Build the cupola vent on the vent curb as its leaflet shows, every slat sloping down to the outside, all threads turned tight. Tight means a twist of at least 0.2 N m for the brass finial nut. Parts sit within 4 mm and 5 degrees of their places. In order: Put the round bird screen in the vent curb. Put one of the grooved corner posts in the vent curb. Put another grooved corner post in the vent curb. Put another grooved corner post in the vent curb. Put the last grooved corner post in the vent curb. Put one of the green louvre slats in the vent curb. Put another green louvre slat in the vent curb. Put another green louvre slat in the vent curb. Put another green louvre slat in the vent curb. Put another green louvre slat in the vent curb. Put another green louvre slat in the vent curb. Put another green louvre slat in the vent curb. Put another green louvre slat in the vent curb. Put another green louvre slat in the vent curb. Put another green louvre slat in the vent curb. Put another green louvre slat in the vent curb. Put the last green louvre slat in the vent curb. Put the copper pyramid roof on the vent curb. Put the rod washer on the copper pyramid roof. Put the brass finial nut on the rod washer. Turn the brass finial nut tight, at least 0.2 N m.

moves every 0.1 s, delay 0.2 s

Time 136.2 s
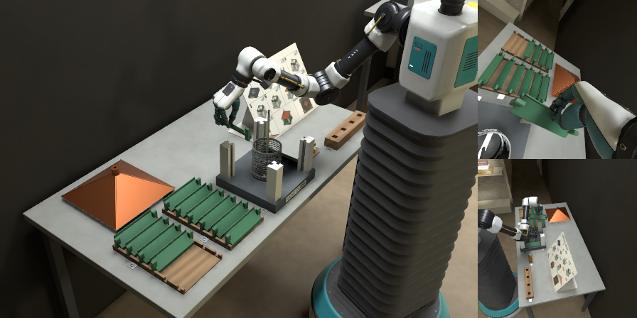C536 R493740635501599512418508444000t515539624i524552626m507553625r490543555l478542551e575727672

hold
hold
hold
R503498502501495500500
R505498504501489499500
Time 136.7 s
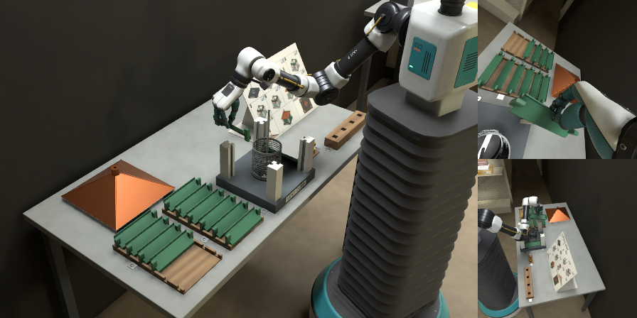C536 R492741635501599512418508444000t515539624i524552626m507553625r490543555l478542551e575727672

R509498509502481499500
R511498512503474499500
R512498513503468499500
R512499512502466500500
R513500512502465500500
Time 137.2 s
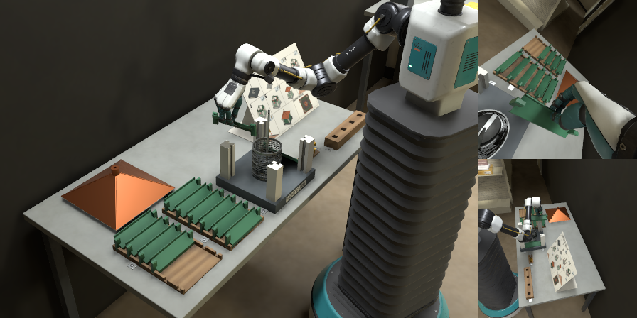C536 R495741639498599516439512422000t515539624i524552626m507553625r490543555l478542551e574724681

R513500511501465500500
R513500511499465501500
R514500512498464502500
R515500513497465502500
R516499514497465503500
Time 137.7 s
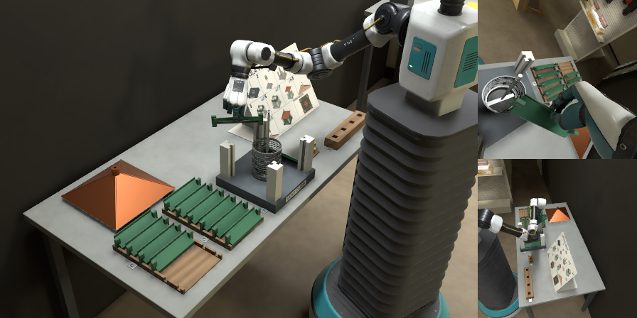C536 R501742645487598513496513401000t515539624i524552626m507553625r490543555l478542551e573715696

R516499515495465504500
R516499515494465504500
R515502514494470503500
R513505512494474503500
R509511508496482502500
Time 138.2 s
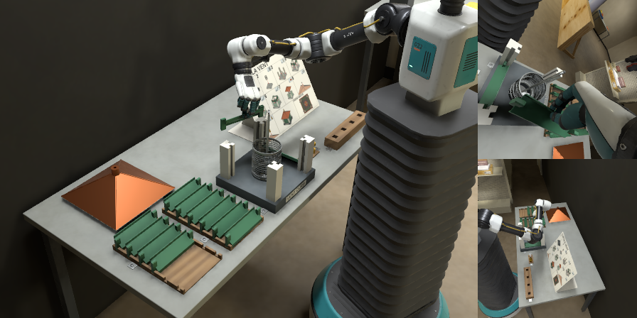C536 R509742652477597494554508416000t515539624i524552626m507553625r490543555l478542551e573706708

R505514504498490501500
R503513501499495501500
R501509500
R501504499500500500500
R501501499
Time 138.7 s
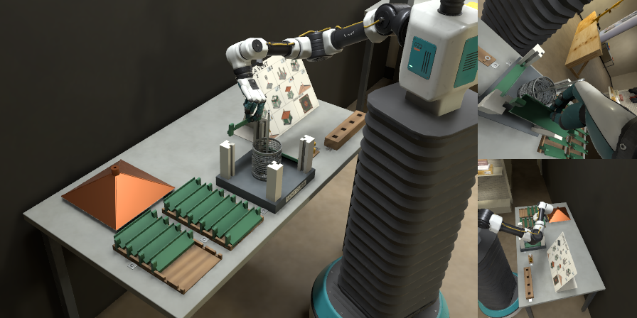C536 R512749655477596483572505431000t516539624i524552626m507553625r490543555l478542551e574705710

hold
hold
hold
R500500500502500501500
R499501501504499502500
R500504501
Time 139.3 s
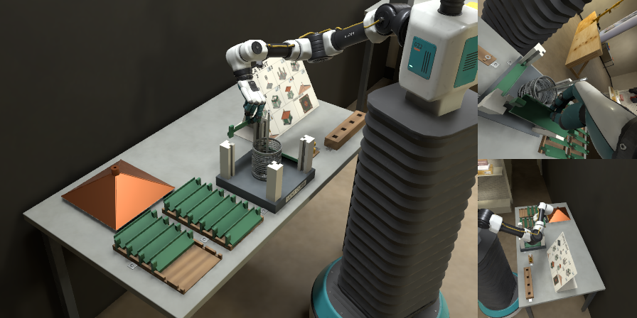C536 R511750655477596484572506431000t516539624i524552626m507553625r490543555l478542551e574706709

R501506500t502513495i498494498m499496498
R502506501501500500500
R503504502
R503502501502500499500
R501502499502500498500
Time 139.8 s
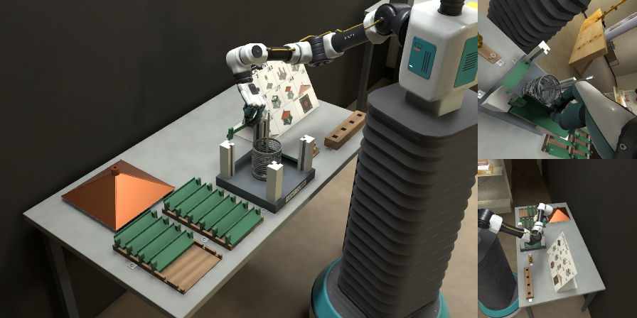C536 R511753656476596487573509432000t515540624i524552626m506554625r490543555l478542551e575708708

R499503497503500498500
R499503497504500498500
R499502497503500498500
hold
R500499499
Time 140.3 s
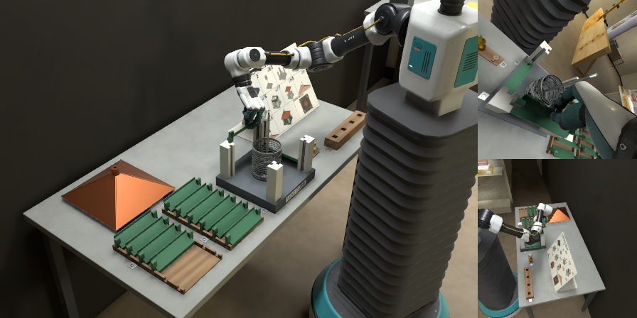C536 R511755656480598492573509432000t515540624i524552626m506554625r490543555l478542551e574712702

hold
hold
hold
R500503500499500498500
R500509501498500496500
R499515501496500494500
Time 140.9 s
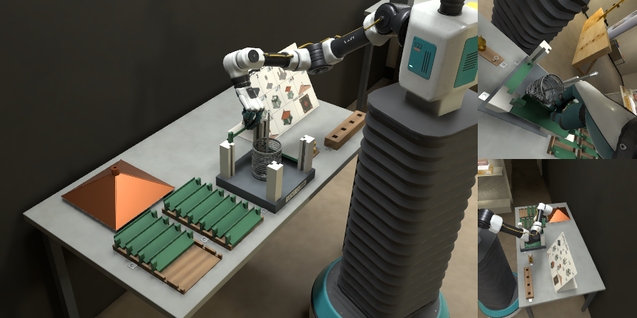C536 R511755655480598492573509432000t515540624i524552626m506554625r490543555l478542551e573712701

R499519501494500492500
R499522501492500490500
R499523501492500490500
R499523501494500492500
R500524500496500494500
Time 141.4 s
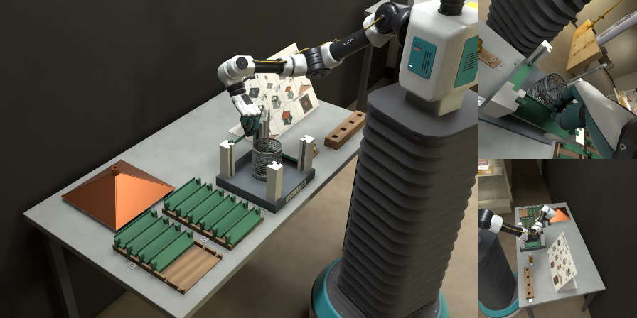C536 R510764656492598483573494432000t515540624i524552626m506554625r490543555l478542551e571715695

R501525499498500497500
R502526499499500499500
R502525500
R503523499
R502515499
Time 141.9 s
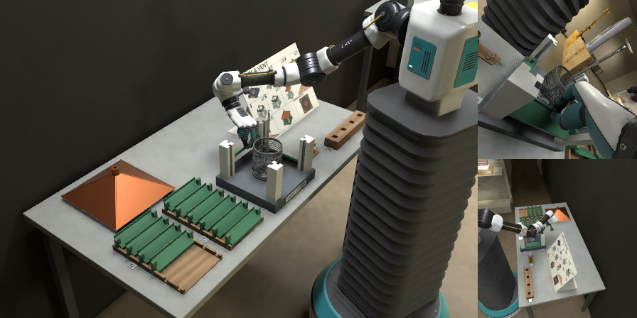C536 R510778656501597476572482433000t515540624i524553626m507555626r490543555l478542551e565715683

R503508499
R503502499
R503500500
hold
R502499499
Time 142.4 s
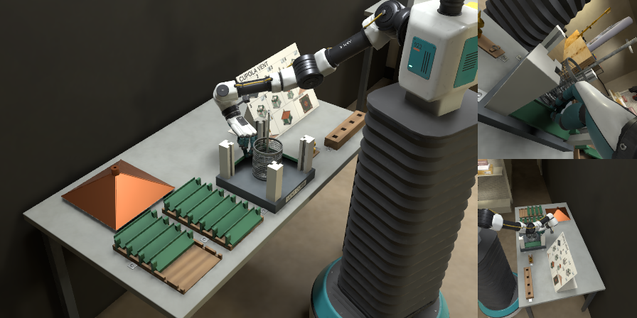C536 R510786656502597476572482433000t515540624i524553626m506555626r490543555l478542551e562714677

hold
Rt503511497i498492497
hold
Rt502506498i499496498m500497498
R502498500t500500499i499500500m500499500
R501498501t500498500i500502500m500502500
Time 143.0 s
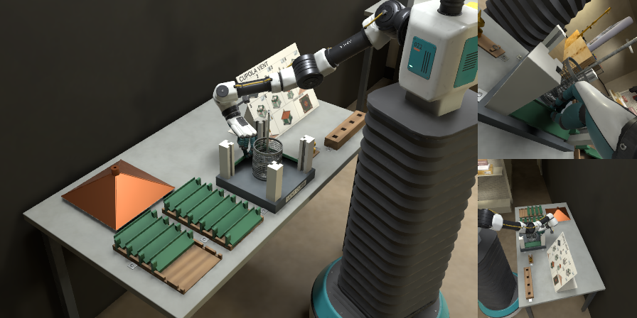C536 R510786656502597476572482433000t515540624i524553626m507555626r490543555l478542551e562713676

Rt500495500i500504500m500504500
R500495502t500492500i501513501m500507499r500499502l500499501
R499491502500500500500i500511499m500507499r500496504l501497503
R499484501t500496500i499505499m499506499r500499505l500498504
R501475500i499498499r500499503l501498506
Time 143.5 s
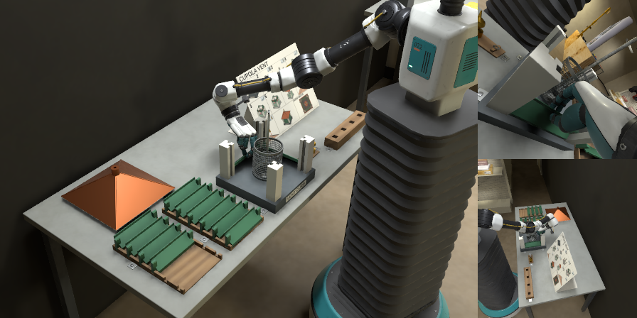C536 R509786657502597476572482433012t515534624i525561627m507560626r490543556l478542551e561713676

R502467500501500501500m500501500r500500506
R503462500i500498500l501500504
R503460499502501503500m500498501r500499505l500500502
R502458498504502505500r500500502l500500502
R500460493506505505500m500498500r500500501
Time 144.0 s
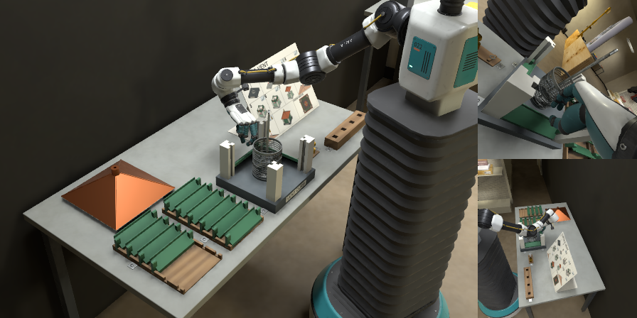C536 R509769657500597478572485432016t515532624i524562626m506564625r490540565l479539558e567714688

R497469487508512503500
R492481479510520501500
R487493474510527499500
R484500470509531497500
R484502470508534497500
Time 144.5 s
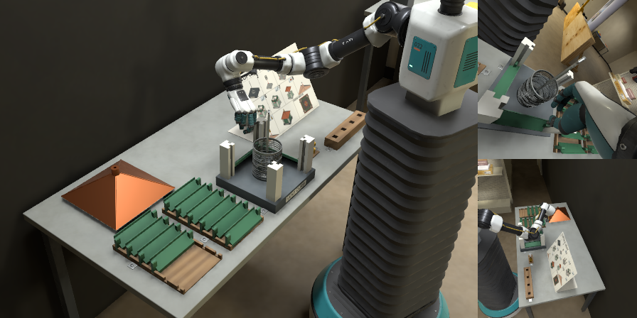C536 R506757652492599492557498418015t515532624i524561626m506562625r490540566l478539560e569713694

R484502470506535497500
R485502471505535498500
R486501472504535498500
R486500473503535499500
R486499474502535499500
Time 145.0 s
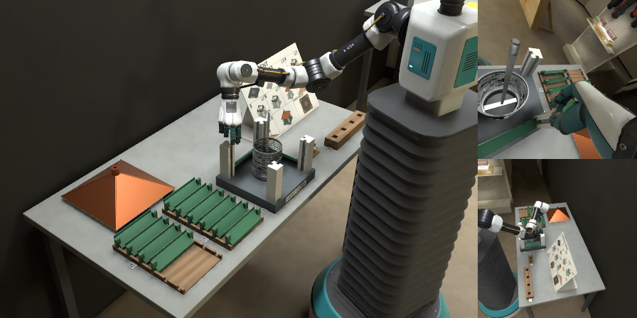C536 R497759636500600509493508401015t515532624i524561626m506562625r490540566l478539560e570721679

R487500475502535500500
R489502476501535500500
R491505477501535500500
R492509479500536500500
R494513481500536500500
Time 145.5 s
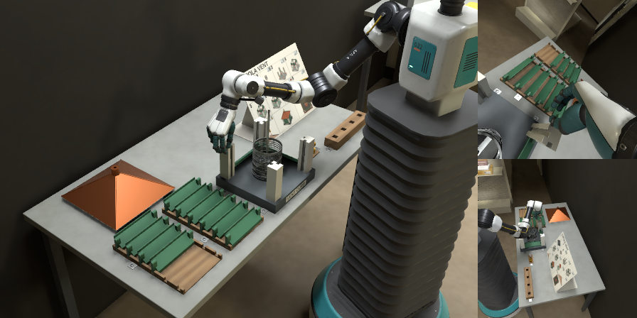C536 R490760623508599508436511424015t515532624i524561626m506562625r490540566l478539560e574726663

R497517483500535501500
R499519484501535501500
R501521484501535502500
R502521483501535503500
R504521484501534505500
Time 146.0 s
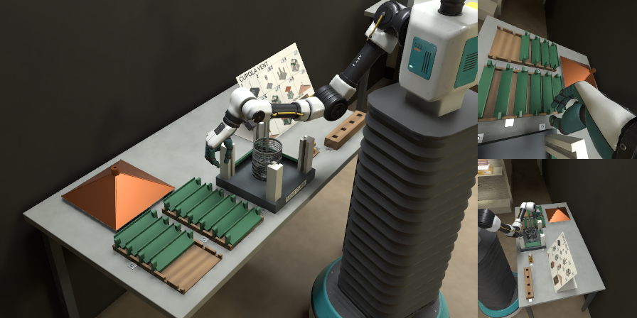C536 R488769614511599501403511477015t515532624i524561626m506562625r490540566l478539560e580729646

R505521484501533506500
R505518486502527506500
R504513489502519505500
R503507494501511504500
hold
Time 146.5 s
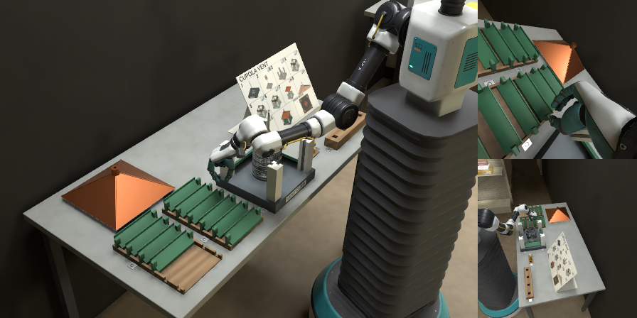C536 R489778607503600500403503525015t515532624i524561626m506562625r490540566l478539560e585728635

hold
R502499500
hold
hold
hold
B501502498
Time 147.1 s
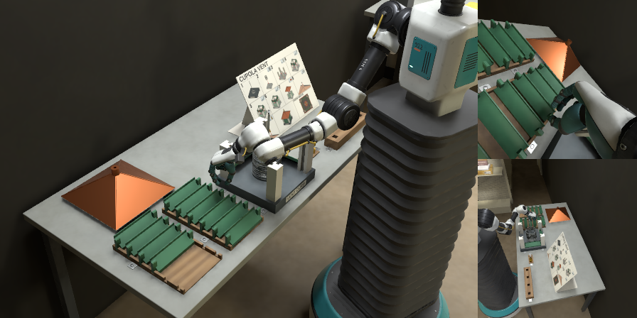C536 R489780606500600500405500531015t515532624i524561626m506562625r490540566l478539560e585728633

B504510493
B509521486
B513532479
B517541473
B521549467
B525555463
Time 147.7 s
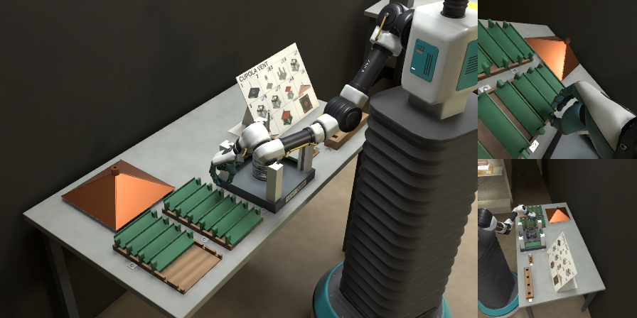C536 R490780604500600500406500534015t515532624i524561626m506562625r490540566l478539560e587728626

B527559459
B527560458
B527561458
B525557461
B524554463
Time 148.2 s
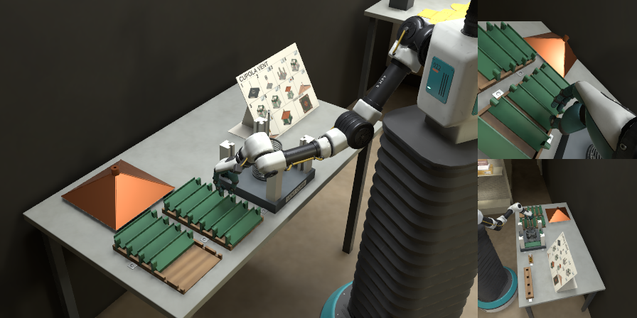C536 R492780594500600500412500547015t515532624i524561626m506562625r490540566l478539560e592728603

B521547468
B517540473
B513530479
B508520486
B503509494
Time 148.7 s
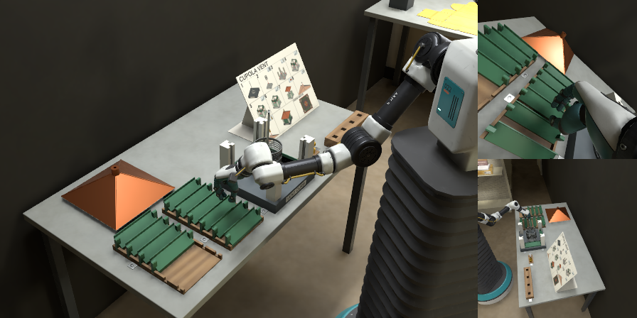C536 R493780585500600500419500558015t515532624i524561626m506562625r490540566l478539560e593728582

hold
hold
hold
hold
hold
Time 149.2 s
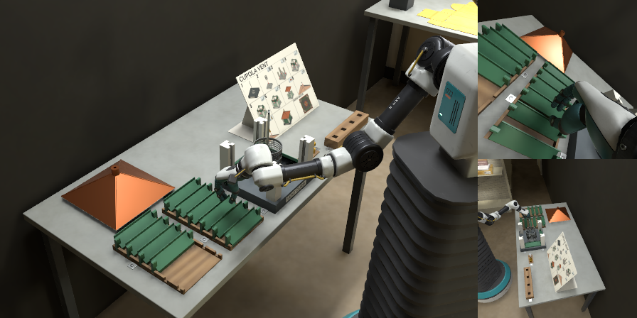C536 R493780585500600500420500560015t515532624i524561626m506562625r490540566l478539560e593728578

hold
hold
hold
hold
R501498500
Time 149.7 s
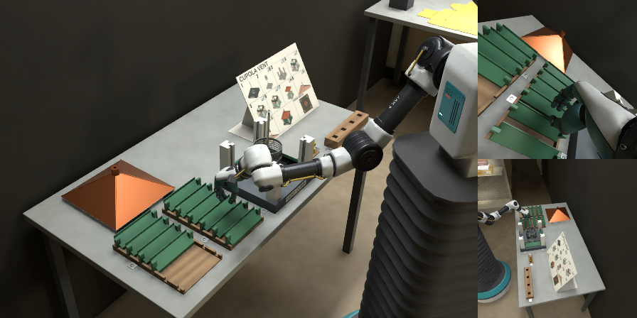C536 R493780583500600500420500560015t515532624i524561626m506562625r490540566l478539560e593728578

R501500499
R501503498
R501507498
R501512498500501501500
R501514499
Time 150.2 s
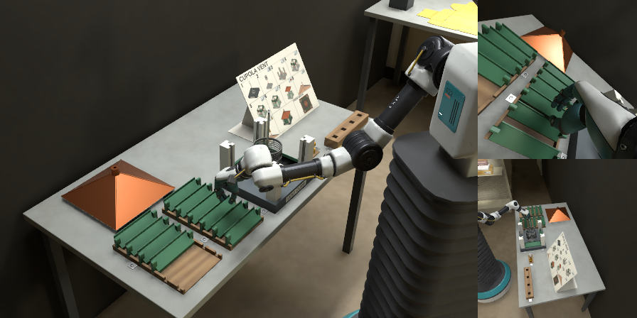C536 R493781584500600500420500560015t515532624i524561626m506562625r490540566l478539560e593728578

R502511499
R501505500
R501502499
R501500499
hold
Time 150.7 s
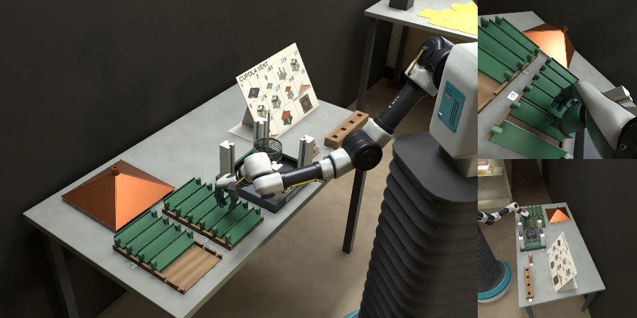C536 R493787583500600500421500561015t515532624i524561626m506562625r490540566l478539560e592727578

hold
R501503499
R501507499
R501511499
R500513499
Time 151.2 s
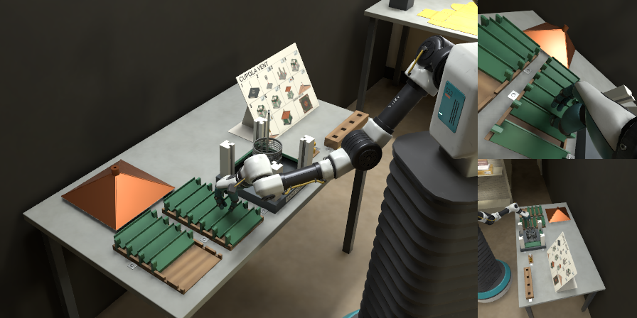C536 R493789583500600500421500561015t515532624i524561626m506562625r490540566l478539560e592727577

R501511500
R501507500
R501503499500500500500
hold
hold
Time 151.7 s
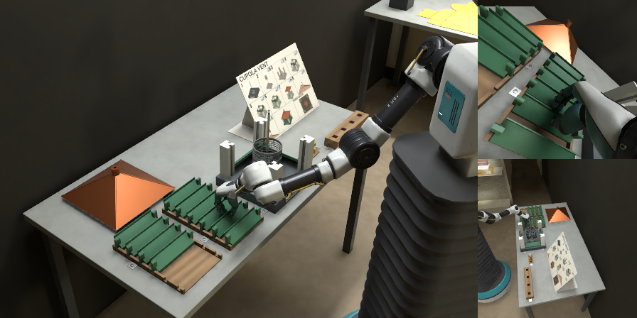C536 R493795583500600500421500561015t515532624i524561626m506562625r490540566l478539560e590726577

hold
Rt500503501i500494500m500495500
hold
Rt500504500i500494500m500495500
Rt500506500i500494500m500495500
Rt500506500i500494500m500495500
Rt500505500m500495500
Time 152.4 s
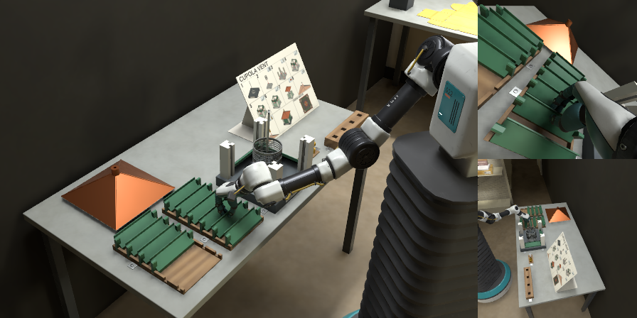C536 R493795583500600500421500561006t515535625i524556626m506557625r490540566l478539560e590726577

R501496500t500502499i499497499m500499500
R502493500t501506497i499495498m500498498r500500499l500500499
R502486500t501511495i498495497m499497497r500500497l501500497
R501477499t502515495m499496498
R500474499t502516495r500500497
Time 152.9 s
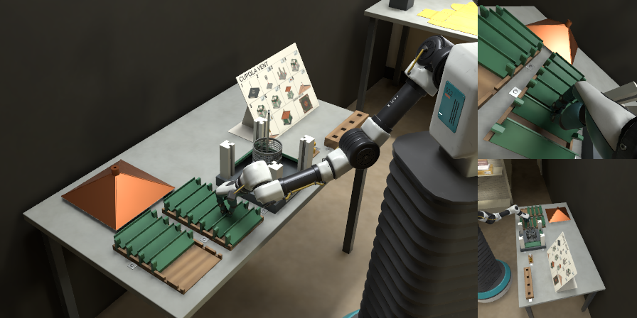C536 R493794583500600500421500561000t515536625i524550626m506553625r490540566l478539559e591726577

R501476499t502514496r500500497l501501497
R501483499i500498499m500495498
hold
Rm500495497r500500497l500500498
R501498500
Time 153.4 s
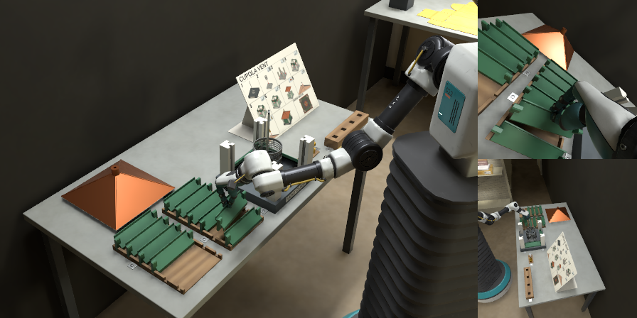C536 R493784583500600500421500561000t514538625i523549625m506552625r490540561l479540555e593728577

hold
R502496500r500501498l500501498
R503490500501501499500
R505480502501503498500
R508464504500506496500r499501499l500501499
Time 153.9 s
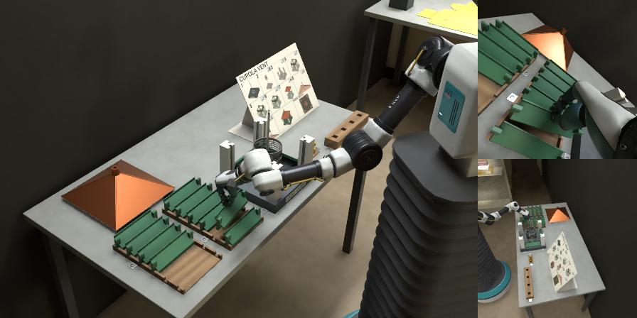C536 R493783583500600500421500561000t514538625i523549625m506552624r490541558l479540552e593728577

R511452507499509495500
R515443509498509495500
R520442513498509494500i500499499r500502499
R526447520498509494500
R531455527498508495500
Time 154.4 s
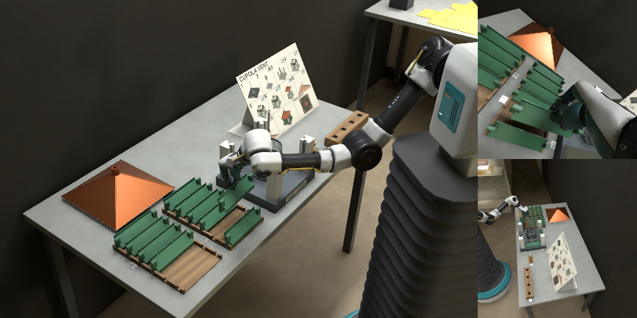C536 R497765586506600499428505569000t514538625i523549625m506552624r490542556l478542551e592727577

R538466534498506496500
R542476539499505497500
R545486543500502499500
R546491545502499501500
R546494546504496502500
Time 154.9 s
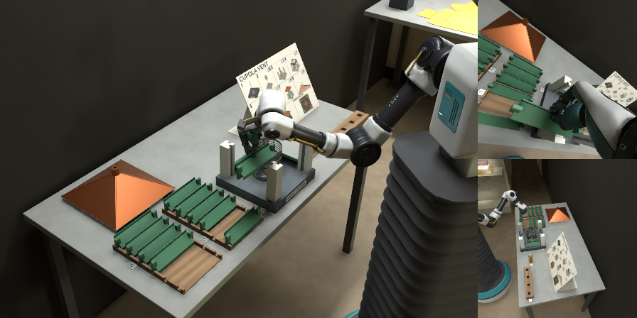C536 R516744603512599494438512578000t514538625i524549625m506552624r490543556l478542551e598732592

R545495544506495501500
R541498537507495500500
R535502529506495499500
R524508518504497498500
R513512510503499498500
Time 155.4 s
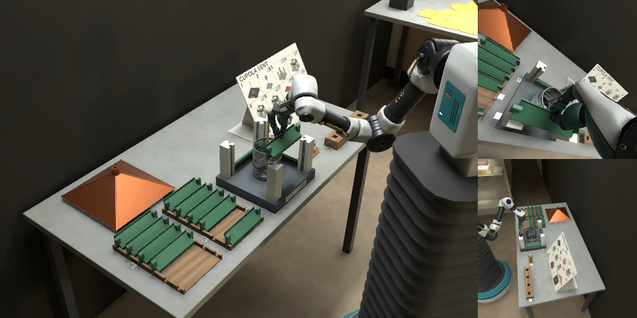C536 R537743624510600502433505574000t514538625i524549625m506552624r490543556l478542551e615736617

R505512503t504514495m500494497
R501509500
hold
R500501499
hold
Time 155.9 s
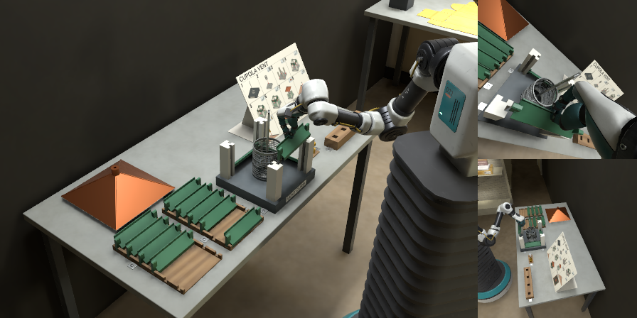C536 R544749630512599506431503572000t515538625i524549625m507552624r490543556l478542551e625735627

hold
R500499498
hold
hold
hold
hold
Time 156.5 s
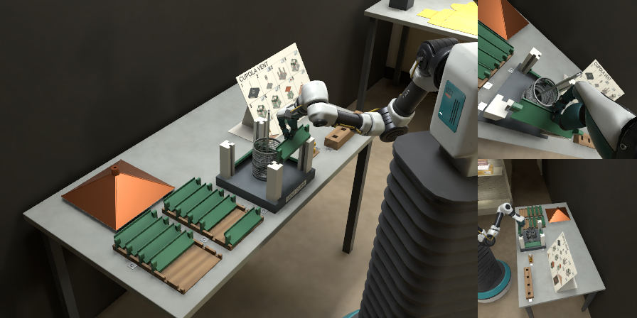C536 R544749630512599506431503573000t515538625i524549625m507552624r490543556l478542551e625735626

R499499498
hold
hold
hold
R499500499499498500500
R499502499498497500500
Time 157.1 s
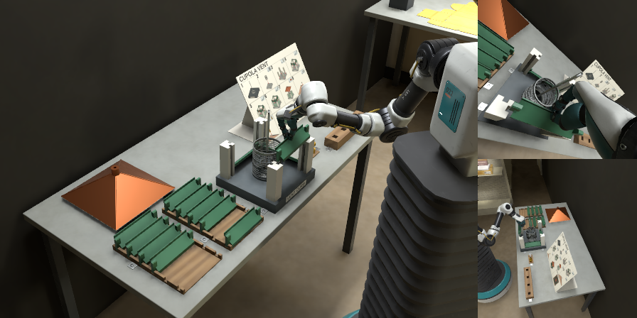C536 R543749629512599507431503573000t515538625i524550625m507552624r490543556l478542551e625735626

R499505500498498500500
R499506499
R499505497i500500499m499493496
R498503495500500501500
R498502496499500502500
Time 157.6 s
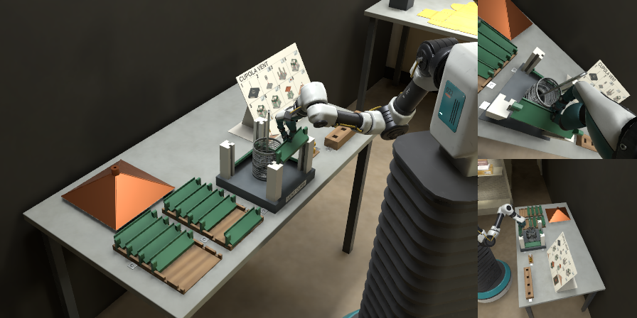C536 R543752630511599504429505571000t515538625i524550625m507552624r490543556l478542551e626734628

R500503499498500502500
R502504502497500502500
R502504502496500503500
R502502501
R502500500
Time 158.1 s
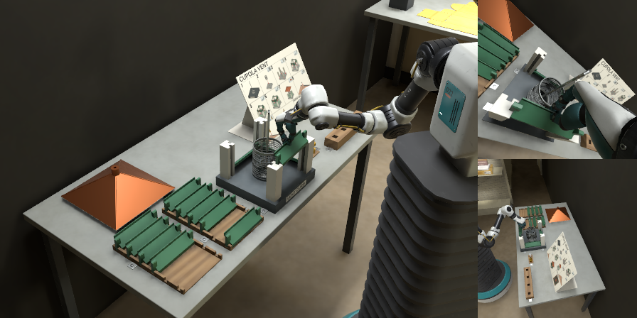C536 R542755629508600501429505570000t515538625i524550625m507552624r490543556l478542551e628734629

hold
hold
hold
hold
R500504499499500501500
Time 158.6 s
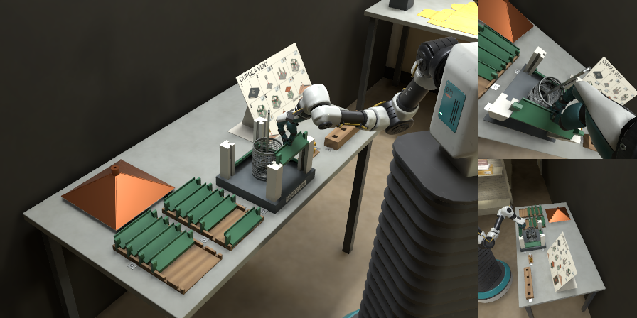C536 R543755630507600499429505570000t515538625i524550625m507552624r490543556l478542551e631732633

R501510499499500503500
R502516499502500506500
R502519498506500509500
R502521497508500511500
R502521497509500511500
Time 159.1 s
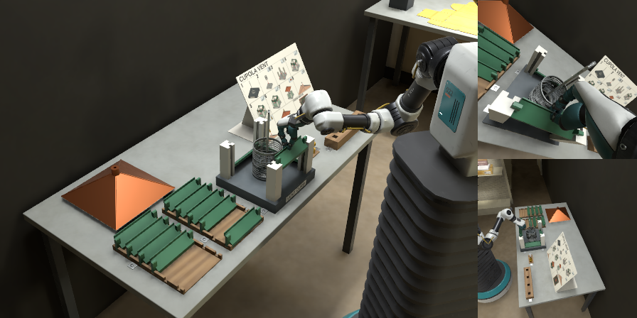C536 R543760630501600501429500570000t515538625i524550625m507552624r490543556l478542551e634733632

R502523497508500510500
R501524498506500509500
R501527499504500505500
R500529499
R499529499
